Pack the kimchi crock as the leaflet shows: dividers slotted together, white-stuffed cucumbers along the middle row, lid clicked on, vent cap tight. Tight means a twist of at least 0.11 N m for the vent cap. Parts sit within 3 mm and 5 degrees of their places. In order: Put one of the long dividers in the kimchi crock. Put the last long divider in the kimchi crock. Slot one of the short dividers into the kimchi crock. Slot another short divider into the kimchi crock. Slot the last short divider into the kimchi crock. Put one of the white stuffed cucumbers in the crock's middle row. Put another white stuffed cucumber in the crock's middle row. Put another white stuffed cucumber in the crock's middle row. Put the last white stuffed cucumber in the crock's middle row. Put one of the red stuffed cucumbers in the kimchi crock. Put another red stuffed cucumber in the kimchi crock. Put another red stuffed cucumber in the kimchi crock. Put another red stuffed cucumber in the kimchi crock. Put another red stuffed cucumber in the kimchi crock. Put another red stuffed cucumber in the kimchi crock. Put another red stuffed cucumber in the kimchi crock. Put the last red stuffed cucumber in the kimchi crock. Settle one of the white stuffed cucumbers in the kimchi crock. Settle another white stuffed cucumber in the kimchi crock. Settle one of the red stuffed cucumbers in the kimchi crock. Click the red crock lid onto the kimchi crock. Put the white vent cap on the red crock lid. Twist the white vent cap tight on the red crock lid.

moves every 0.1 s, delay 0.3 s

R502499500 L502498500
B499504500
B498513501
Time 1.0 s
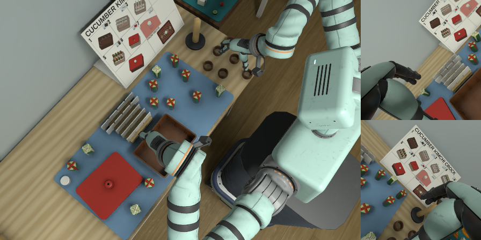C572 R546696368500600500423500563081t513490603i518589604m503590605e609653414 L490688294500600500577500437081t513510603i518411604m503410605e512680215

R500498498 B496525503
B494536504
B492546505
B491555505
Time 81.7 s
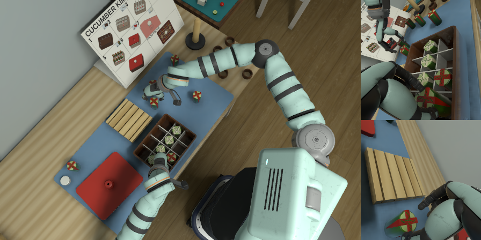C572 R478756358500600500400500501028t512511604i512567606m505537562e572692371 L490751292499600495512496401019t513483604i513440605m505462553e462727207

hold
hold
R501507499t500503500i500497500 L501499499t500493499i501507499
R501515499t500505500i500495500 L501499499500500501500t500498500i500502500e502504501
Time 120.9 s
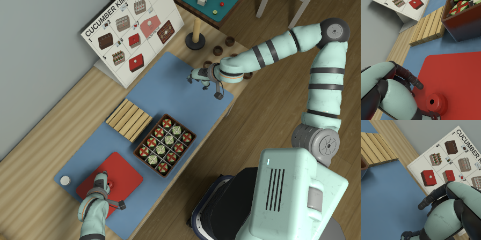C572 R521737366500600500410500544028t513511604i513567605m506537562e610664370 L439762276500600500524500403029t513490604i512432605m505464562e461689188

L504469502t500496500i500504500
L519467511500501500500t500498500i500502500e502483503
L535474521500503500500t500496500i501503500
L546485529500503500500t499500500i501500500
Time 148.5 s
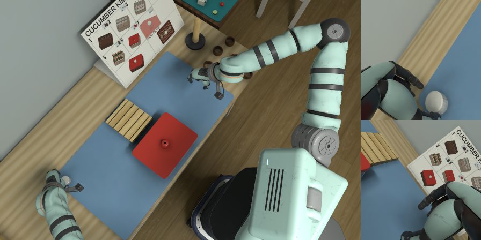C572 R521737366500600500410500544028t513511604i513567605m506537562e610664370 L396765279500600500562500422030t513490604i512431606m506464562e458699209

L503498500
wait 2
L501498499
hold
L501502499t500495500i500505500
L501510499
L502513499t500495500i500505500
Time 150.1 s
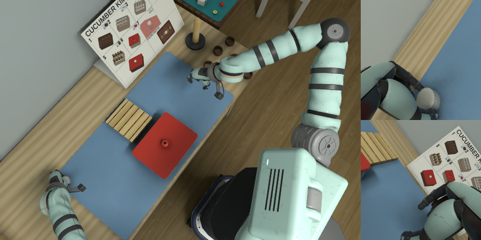C572 R521737366500600500410500544028t513511604i513567605m506537562e610664370 L396771279500600500562500422019t512484604i512440606m506464562e458703210

L502455499500494500500t501485497i502514496m500500497
L506448501500489500500m500500497e502465498
L515448504500485500500e505459498
L529460509500483499500i502513497m500500497
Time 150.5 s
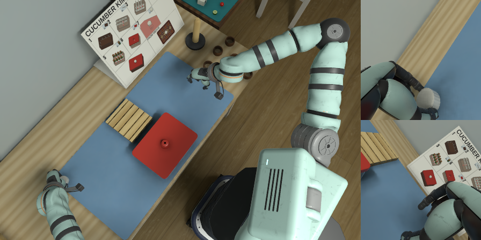C572 R520737366500600500410500544028t513511604i513567605m506537562e610664370 L396764279500600500563500422018t512483604i513442605m506464560e458698208

L545479514500482499500
L554493518499482500500
L557498519499482500500t502486497m500500498
L558500519500481499500
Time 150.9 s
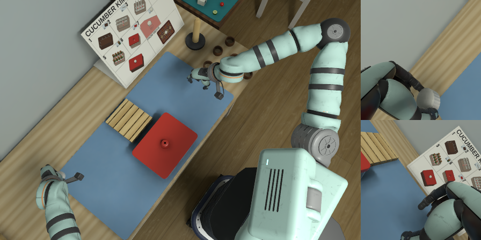C572 R521737366500600500410500544028t513511604i513567605m506537562e610664370 L402744281500600501578500437018t512483604i513442605m506464557e460681206

L558500519500481499500
L558500519499481500500i501514496m500499499e512481539
L559500519499481500500e516481545
L559500519499482499500e521483550
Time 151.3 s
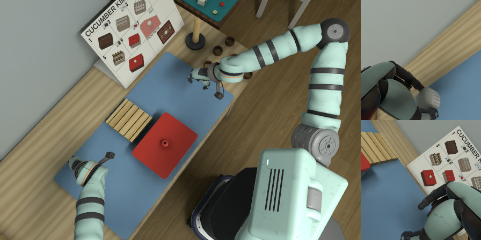C572 R521737366500600500410500544028t513511604i513567605m506537562e610664370 L426742290500600501592500461017t513483604i513442605m506463554e463671211

L558501519499482499500
L558500519500483499500
L558500518500484499500
L558500518499485499500
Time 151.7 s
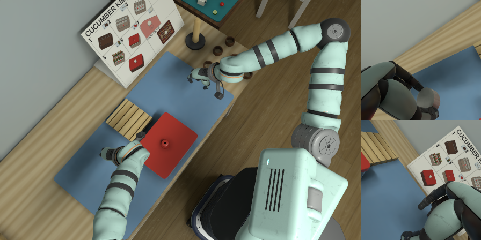C572 R521737366500600500410500544028t513511604i513567605m506537562e610664370 L451742298500600501599500489018t513483604i512442605m506463553e469663229

L557500518499487500500
L548501515500490500500
L533504510500493499500
L518505504500496499500
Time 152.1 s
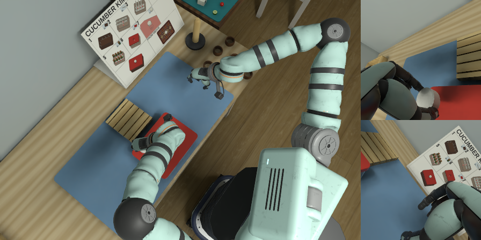C572 R521737366500600500410500544028t513511604i513567605m506537562e610664370 L475743307500600501599500513018t513483604i512442605m506463553e484657250

L507502500
hold
Lt500486497m500500499
hold
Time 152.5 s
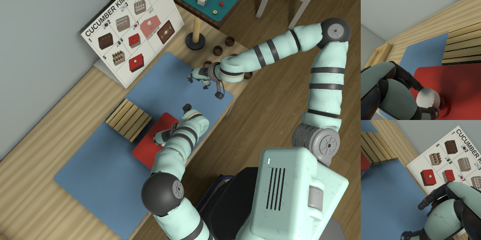C572 R521737366500600500410500544028t513511604i513567605m506537562e609664370 L491745312500600500597500525018t513483604i512442605m506463553e495657261

hold
hold
L499499498
hold
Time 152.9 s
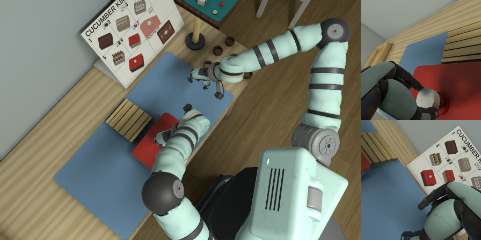C572 R521737366500600500410500544028t513511604i513567605m506537562e610664370 L491745312500600500597500525018t513483604i512442605m506463553e496657261

hold
hold
L500501499
L500503500
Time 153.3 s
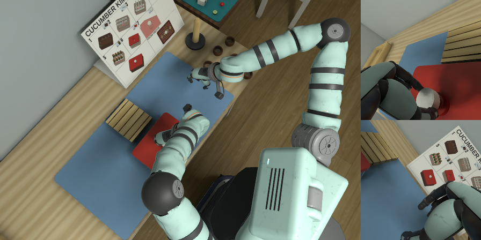C572 R521737366500600500410500544028t513511604i513567605m506537562e610664370 L491745312500600500597500525018t513483604i512442605m506463552e495657261

L500504500
L500503499
L500503498
L500503498500501500500
L501501499500508500500
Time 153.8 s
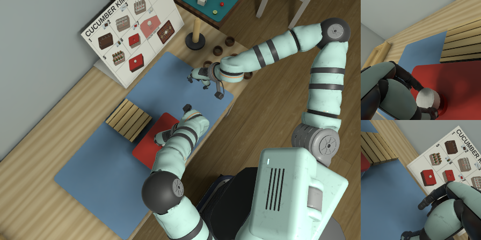C572 R521737366500600500410500544028t513511604i513567605m506537562e610664370 L491747312500600500597500525018t513483604i512442605m506463552e495658261

L501499499500517500500
L501499499500529500500
L501499499500541500500t500487497i503515496e465510475
L501499498501550499500
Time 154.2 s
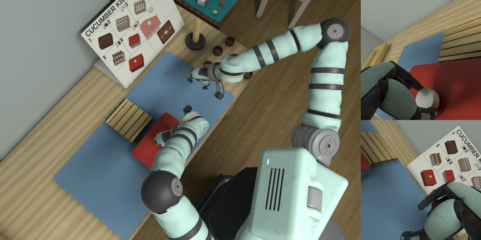C572 R521737366500600500410500544028t513511604i513567605m506537562e610664370 L491748312500600500598500520018t513482604i512441605m506463552e494659261

L501499498501556499500
L502499498500558500500e457523453
L502499498500558500500
L502499498501555499500e475519460
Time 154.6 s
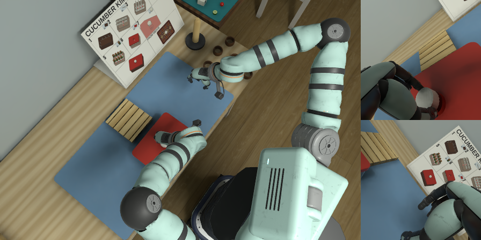C572 R521737366500600500410500544028t513511604i513567605m506537562e610665370 L491748312500600500593500463017t512482604i513441605m506463552e481662250

L501500497500551499500e488508472
L501500497500546499500
L501499498501541499500
L500499498501537499500e487531490
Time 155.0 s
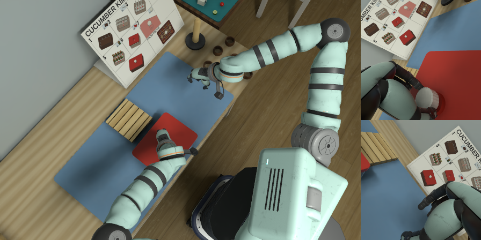C572 R521737366500600500410500544028t513511604i513567605m506537562e610664370 L491748312500600499532499405017t511482604i513441605m506463552e467670232

L500499498500540499500t503489498e482557491
L499500497499549499500
L500499497500556499500
L500498497500559499500
